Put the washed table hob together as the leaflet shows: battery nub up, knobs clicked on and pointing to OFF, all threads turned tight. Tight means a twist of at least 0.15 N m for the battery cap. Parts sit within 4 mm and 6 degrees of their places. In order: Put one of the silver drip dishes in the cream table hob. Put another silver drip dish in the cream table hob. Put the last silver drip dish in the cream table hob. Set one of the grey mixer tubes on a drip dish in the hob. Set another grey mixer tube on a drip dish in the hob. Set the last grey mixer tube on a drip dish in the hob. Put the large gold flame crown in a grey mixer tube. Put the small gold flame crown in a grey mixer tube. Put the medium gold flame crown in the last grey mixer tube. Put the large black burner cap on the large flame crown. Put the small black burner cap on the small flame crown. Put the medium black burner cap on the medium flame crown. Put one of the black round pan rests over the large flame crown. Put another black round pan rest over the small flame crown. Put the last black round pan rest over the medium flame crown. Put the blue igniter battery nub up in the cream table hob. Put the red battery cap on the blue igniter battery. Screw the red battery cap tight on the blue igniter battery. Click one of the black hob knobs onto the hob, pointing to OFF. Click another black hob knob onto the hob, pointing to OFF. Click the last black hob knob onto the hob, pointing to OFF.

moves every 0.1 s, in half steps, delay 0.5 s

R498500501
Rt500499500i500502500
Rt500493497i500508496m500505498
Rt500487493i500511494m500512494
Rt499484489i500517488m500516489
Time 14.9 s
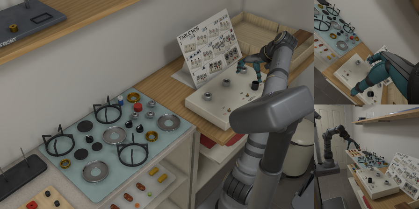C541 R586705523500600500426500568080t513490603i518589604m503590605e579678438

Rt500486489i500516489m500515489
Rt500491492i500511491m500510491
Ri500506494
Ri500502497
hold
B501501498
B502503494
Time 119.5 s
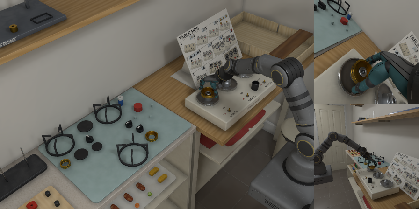C541 R555759564500600500429500571080t513491604i518587605m503588605e606674486

hold
R500494500
R497476499
R494460496500498500500
R494464496
R497480499500498500500
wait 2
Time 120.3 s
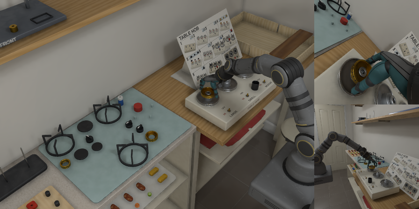C541 R554757564500600500430500571080t513491604i517585606m503588605e606674486

hold
R475496486500486500500t500508501i500497500m500494500
R447492471500472500500i500492500m500489500
R428492460500462500500i501492499m500489500
R422496457500460500500t500504500m500495500
R422498457500460500500t500503500i500501499m500497500
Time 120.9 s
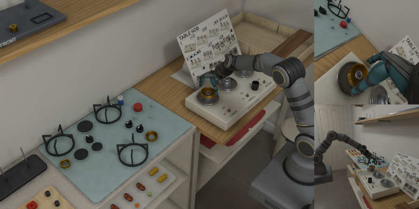C541 R554753563500600500429500570080t513491604i517585606m503588605e607673484

R423500459500462500500i500501500m501500500
R432498463501466502500t500504500i500497500m500497500
R443500468501472502500t500501500i500499500m500499500
R465500480501482502500t500503500i500498500m500498500
Rt500501500i500501500m500501500
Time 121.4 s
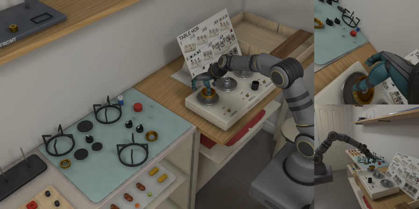C541 R543752557500600500416500555064t513499605i518575605m503577605e605674485

Ri500501500
Rm500501500
hold
hold
B501503500
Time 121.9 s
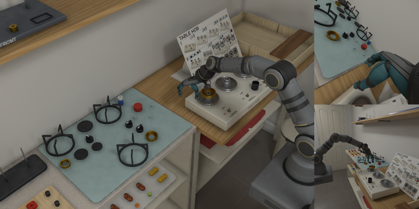C541 R528752549500600501405500532059t513503605i518574605m503575605e601678487

B503510500
B505517500
B508524500
B510531500
B512538500
B513543500
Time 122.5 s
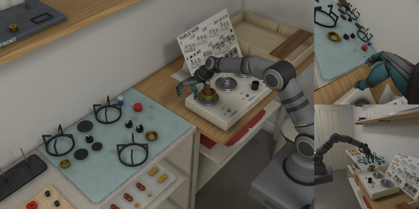C541 R527752549500600500405499532059t513503605i518575605m503576605e600678486

B515549500
B517554500
B518558500
B519562500
B520565500
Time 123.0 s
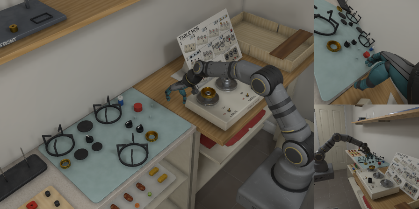C541 R513752541500600500405499532059t513503605i518575605m503576605e588678480

B521567500
B522569500
B522570500
B522570500
B522570500
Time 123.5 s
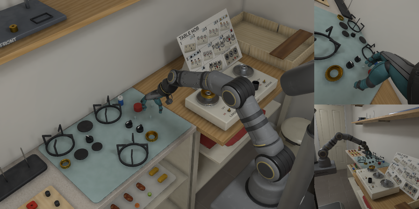C541 R485752525500600501405499532059t513503605i518575605m503576605e561678465

B521568500
B521566500
B520563500
B519560500
B517556500
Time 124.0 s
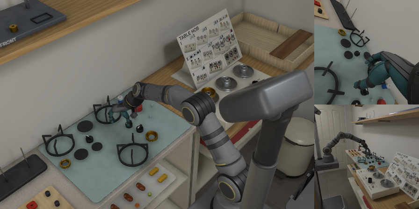C541 R451752507500600501405500532059t513503605i518575605m503576605e528678447

B515551501
B514545501
B513539500
B511533499
B508527500
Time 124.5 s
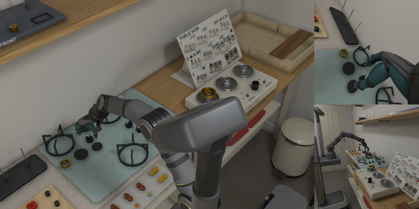C541 R420752490500600501405500532059t513503605i518575605m503576605e496678429

B506520500
B504513500
hold
hold
hold
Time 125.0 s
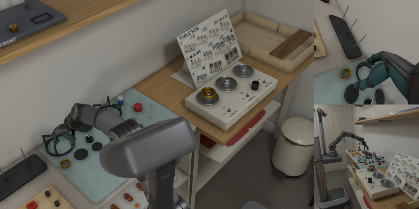C541 R400752479500600501405500532059t513503605i518575605m503576605e475678418

R501526502
R499556503
R502586504
R503598505
R504598503
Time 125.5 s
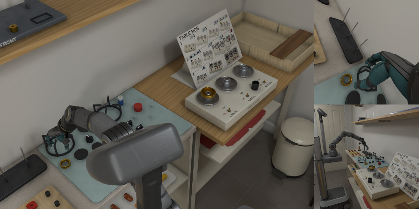C541 R396752476500600501405500532059t513503605i518575605m503576605e469678414

R503588501
R502568499
R500548500
R500526500
hold
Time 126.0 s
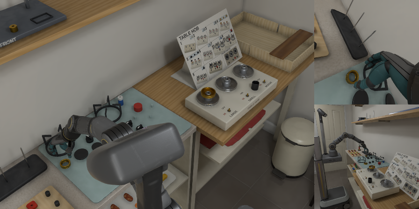C541 R396769477500600500405500532059t513503605i518575605m503576605e467685420

R501502502
hold
hold
Rt500502500i500497500m500497500
Rt500504500i500495500m500495500
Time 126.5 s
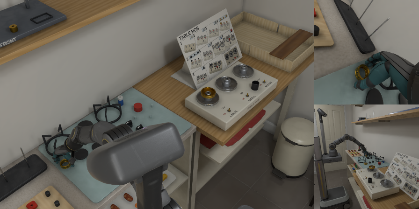C541 R396780477500600501405500532059t513503605i518575605m503576605e467689424

Ri500495500m500495500
Rt500504500i500495500m500495500
Rt500504500i500495500m500495500
Rt500504500i500495500m500495500
Rt500504500i500495500m500495500
Rt500504500i500495500m500495500
Rt500504500i500495500m500495500
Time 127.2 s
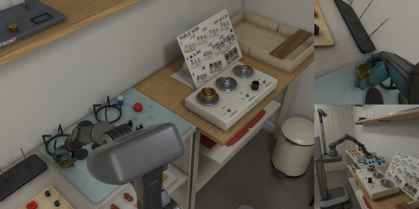C541 R396780477500600501405500532052t513506605i518571605m503572605e467690424

Rt500499500i500501500m500495500
Rt500503500i500498500m500499500
Rt500510499i500494499m500499499
Rt501517497i500490498m500497498
Rt501513498i500492499m500497499
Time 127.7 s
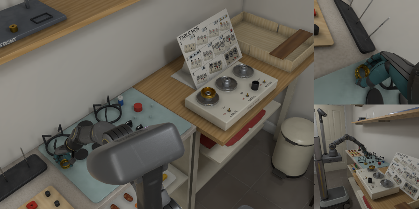C541 R396780477500600501405500532040t513511605i518564605m503564605e467690424

R500496500t501513498i499491498m500495499
R500478500
R502456499
R502420499
R504394500500502500500
R515380508498508501500
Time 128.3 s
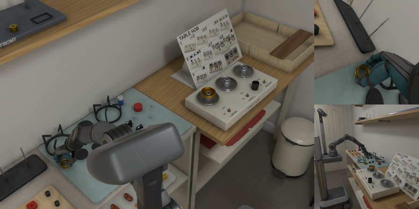C541 R396780477500600501405500532037t513513604i518563605m503563605e467690424

R537386519500516500500
R569416534500522500500
R596450548499526498500
R612476557497528499500t500514498i500490498m501495499
R619490561500528500500
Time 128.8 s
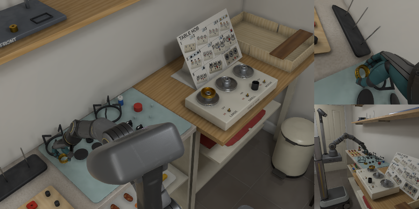C541 R397765477500600501405499533037t513512605i518563605m503562605e469681418

R620494560500528500500
R620496560500528500500
R618496559499528498500t501515498
R612494557500526500500e522498507
R594496548500522500500i499490498e517500507
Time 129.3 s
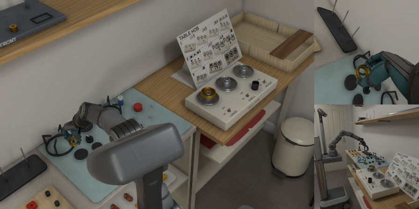C541 R414751486500600500413500549037t513512605i518563605m503562605e478673414

R573496537500518500500t501516497
R543498523
Rt502517497i499489498m500494498
hold
hold
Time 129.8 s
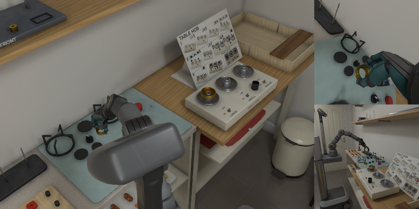C541 R438750498499600500424499565037t512512605i518562605m504562605e484672415

Rm500494499
hold
hold
hold
hold
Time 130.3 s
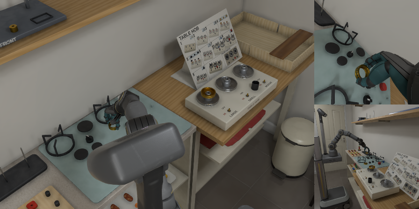C541 R448750503499600500429499571037t513513604i518563605m503562605e486672416

B500499500
B499495500
B497487500
B496479500
B494473500
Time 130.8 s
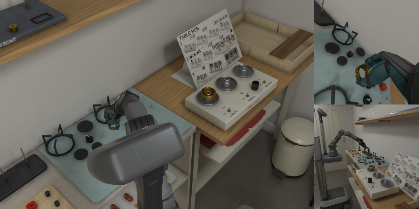C541 R448750503499600500429499571037t513513605i518563605m503562605e486672416

B493467499
B492460499
B491454500
B489449500
B488444499
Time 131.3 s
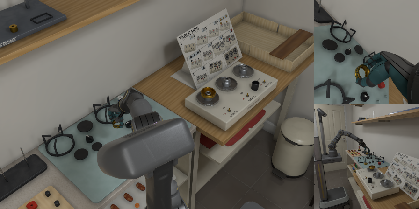C541 R453750506500600500429499571037t513513605i518563605m503562605e490672419

Rt500517497 B487440499
B487436499
B486433499
B485430499
B485429499
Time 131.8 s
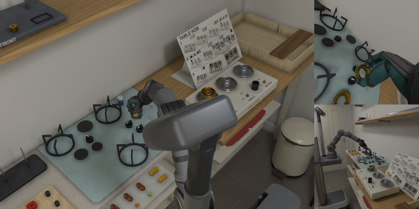C541 R473750520500600500430499571037t513513605i518563605m503562605e508672432

B485428500
B485428500
B485428499
B485429499
B485431499
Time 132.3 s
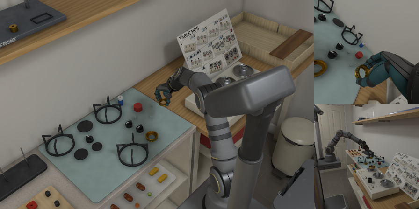C541 R507750543499600500430499571037t513513604i518562605m503562605e544672456

B486434499
B487437499
B488441499
B488445500
B489450500
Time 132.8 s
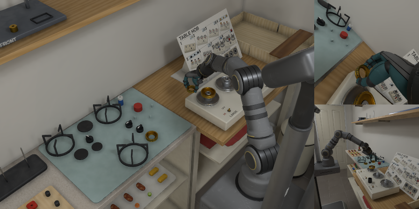C541 R536750563499600500430499571037t513513604i518562605m503562605e570672474

B491456499
B492462499
B493468500
B495474500
B496481500
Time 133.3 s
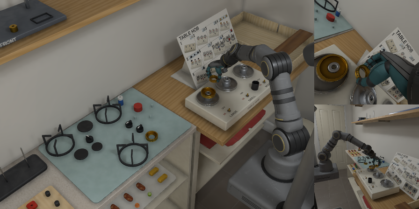C541 R566750582499600500430499572037t513513604i518562605m503562605e603672496

B497488500
hold
hold
hold
R498508487502500499500
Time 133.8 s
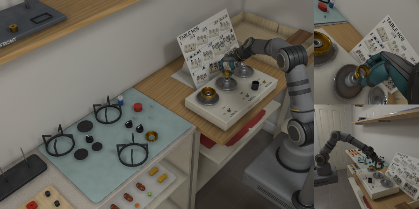C541 R580750592499600500430499572037t513513604i518562605m503562605e617672505

R499516476504500498500
R498522474
R496522484
R496520497
R498516505
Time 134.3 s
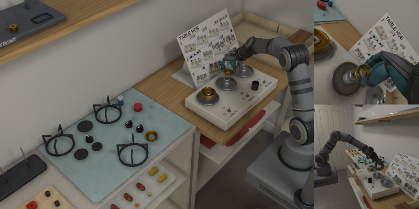C541 R581750592500600500430499572037t513513604i518562605m503562605e618672505

R498514510
R499512512
R498510510
R499508507
R500506504
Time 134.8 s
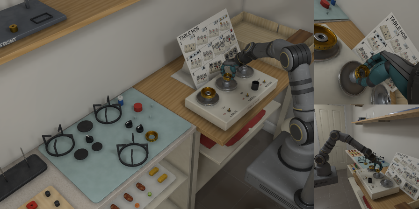C541 R580755589500600502430499572037t513513604i518562605m503562605e618671504

R501506502
R500502500
hold
hold
hold
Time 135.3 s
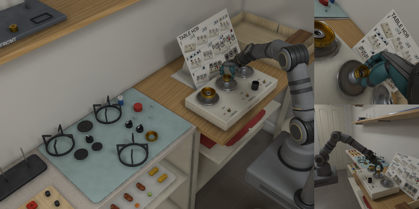C541 R580757590500600502430499572037t513513604i518562605m503562605e618673507

hold
R501500502
R503500501
hold
hold
Rm501493498
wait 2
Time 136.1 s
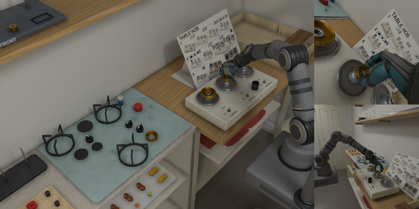C541 R580757591500600502430499572037t513513604i518562605m503562605e618673507

R500506500
R501510502
R503510501
R503504501500502500500
hold
hold
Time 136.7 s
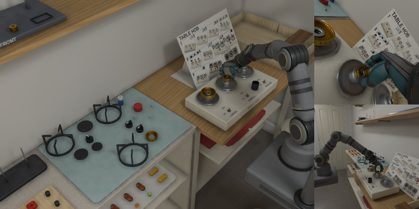C541 R580758590500600502430499572037t513513604i518563605m504562605e618673507

hold
Rt500509499i499494499m500497499
Rt500499500i500499500m500499500
R500500500i500501500m500501500
Rt500499500i500501500m500502500
Rt500498500i500502500m500502500
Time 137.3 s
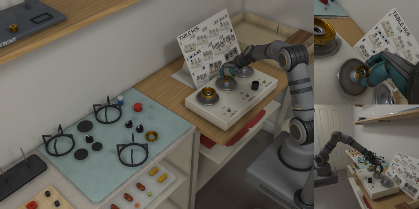C541 R580759590500600502431499572039t513511605i518564605m503563605e618673507

Rt500497500i500503500m500503500
Rt500492500i500510500m500509500
Rt500488500i500513500m500514500
Rt500488500i500514500m500515500
Rt500493500
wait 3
R501498502
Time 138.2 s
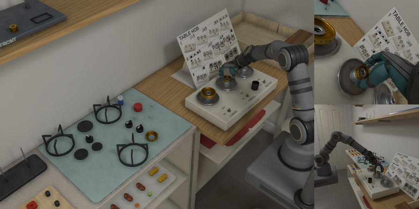C541 R580759590500600502431499572057t513503605i518574606m503573606e618673507

R499486498500498500500
R493464495
R473454478500492500500
R442466453500486500500
R419482434500480500500
R406494422498478501500
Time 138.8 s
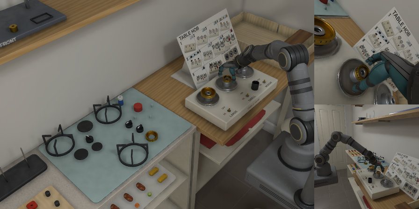C541 R580758590500600502431499572073t513496605i518583606m503582605e618673507

R403498419498478501500
R403500419497478499500
R402500418499478498500
R403500419500476500500
R403500419500476500500
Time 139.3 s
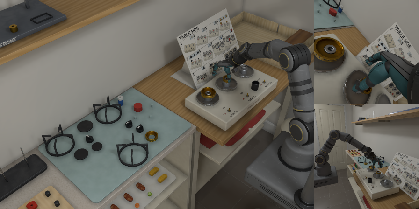C541 R570752582500600502424499565073t513496605i518583606m503582605e616670502

R403500419498476501500
R403500419498478501500
R403498419498478501500
R403498419498478501500
R403498419500478500500
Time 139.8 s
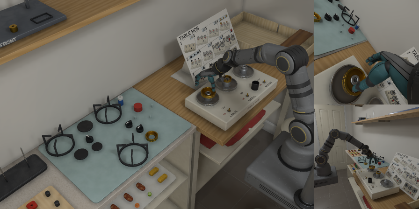C541 R546752562500600502413499550073t513496605i518583606m503582605e611668495

R403500419500478500500
R403500419500476500500
R403500419498476501500
R405500418498476501500
R405498420498478501500
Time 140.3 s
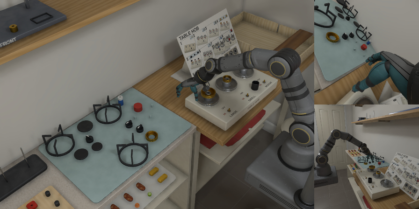C541 R524752544500600501406500534073t513496605i518583606m503582605e603670492

R409498423500480500500e444536479
R418500432500482500500e449538479
R432500442501484502500
R453500461499488503500
hold
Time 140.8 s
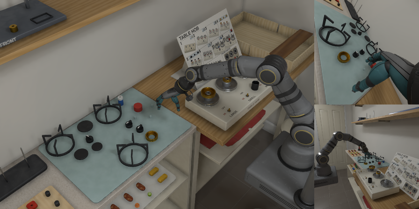C541 R504752527500600500402500518073t513496605i518583606m503582605e595674490

hold
R500498500
hold
hold
R499526503
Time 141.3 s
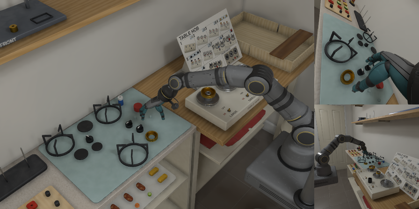C541 R488752514500600500400500506073t513496605i518583606m503582605e584683486

R496554506
R495586507
R495598507
R497598504
R501586502
R503568501
R503548501
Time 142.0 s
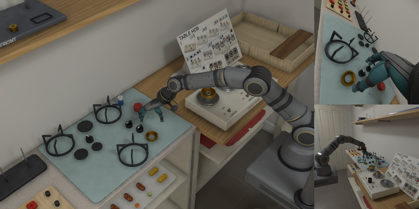C541 R488758514500600500400500506073t513496605i518583606m503582605e582686488

R501526502
R501510502
hold
hold
hold
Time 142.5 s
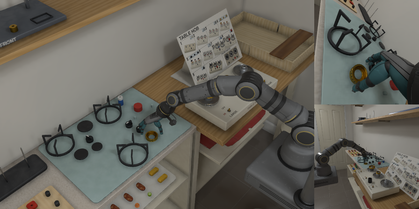C541 R487777515500600500400500506073t513496605i518583606m503582605e578694492

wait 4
Rt500504500i499496500m500495500
hold
Rt500504500i500496500
Rt500503500i500496500m500495500
Rt500503500i500496500m500495500
Rt500503500i500496500m500495500
Rt500503500i500496500m500495500
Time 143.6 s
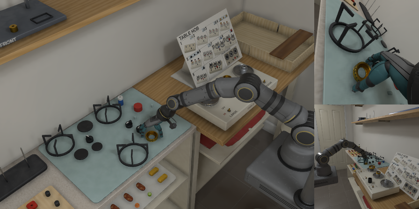C541 R487780515500600500400500505071t513497605i518582606m503581605e578695492

Rt500503500i500496500m500495500
Rt500503500i500496500m500495500
Rt500500499i500496500m500499500
Rt500498500i500496500
Rt500505500i500498500m500498499
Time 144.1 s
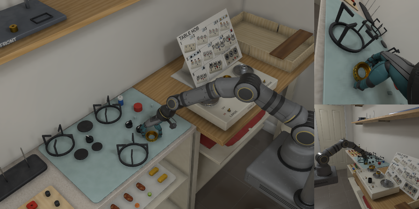C541 R487780515500600500400500505057t513503605i518574606m503573606e578695492

R503498501t500513500i500495500m500495499
Rt501519499i500492499m500494499
R501488502
R501468502t501518499i500489499m500492499
R501436502
R503406501
R508386507500504500500
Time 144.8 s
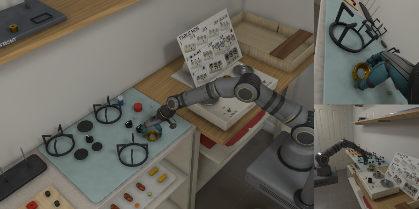C541 R487780515500600500400500505052t513505605i518570606m503569605e578695492

R521380519500510500500
R543398536500518500500
R568432559499524498500
R586466577499528498500
R596486586499528498500
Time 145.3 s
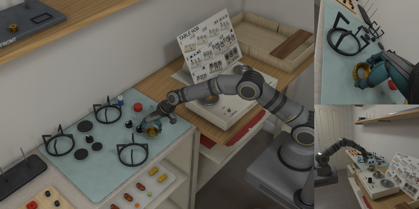C541 R487771515500600500400500506050t513506605i518569605m503569605e580690490

R599494589500528500500
R601496588500528500500
R599496589500528500500e539476505
R599498589499528498500
R599498589499528498500
